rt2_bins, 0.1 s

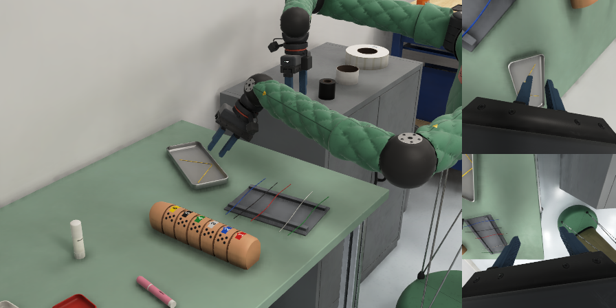R 665 -2 200, -3 15 -99, -55 -83 -11, 80. L 905 160 107, 57 2 -82, 82 1 57, 27. Camera 937 1772 923, -4 -89 -46, -100 5 -1

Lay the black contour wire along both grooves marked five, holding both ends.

0 132 140 121 134 132 106 93 124 143 127 128 135 116 193
